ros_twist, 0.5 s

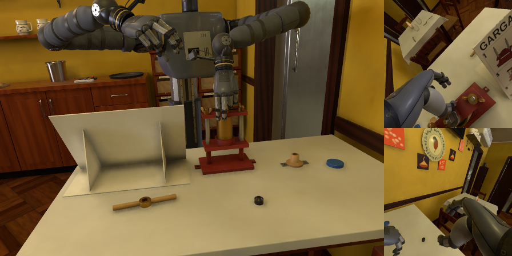R 527 -250 434, 20 54 -81, 93 15 34, 59, tips 15 10 124, 24 84 125, 6 84 125, -10 40 66, -22 39 60. L 444 -68 224, -22 10 -97, -88 42 24, 43, tips 15 -24 123, 24 -81 125, 6 -81 126, -10 -40 66, -21 -39 60. Camera 1201 -457 465, -89 33 -33, 37 93 -6

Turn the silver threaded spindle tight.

right_twist: {linear: {x: 0.000, y: 0.002, z: 0.000}, angular: {x: 0.00, y: 0.00, z: 0.00}}
right_gripper: {position: 0.059}
right_thumb: {thumb_x: 0.000, thumb_y: 0.000, thumb_z: 0.000}
right_index: {index_x: 0.000, index_y: 0.000, index_z: 0.000}
right_middle: {middle_x: 0.000, middle_y: 0.000, middle_z: 0.000}
right_ring: {ring_x: 0.000, ring_y: 0.000, ring_z: 0.000}
right_little: {little_x: 0.000, little_y: 0.000, little_z: 0.000}
left_twist: {linear: {x: -0.052, y: 0.014, z: -0.001}, angular: {x: -0.01, y: 0.00, z: 0.00}}
left_gripper: {position: 0.056}
left_thumb: {thumb_x: -0.004, thumb_y: 0.008, thumb_z: 0.000}
left_index: {index_x: 0.000, index_y: 0.000, index_z: 0.000}
left_middle: {middle_x: 0.000, middle_y: 0.000, middle_z: 0.000}
left_ring: {ring_x: 0.000, ring_y: 0.000, ring_z: 0.000}
left_little: {little_x: 0.000, little_y: 0.000, little_z: 0.000}
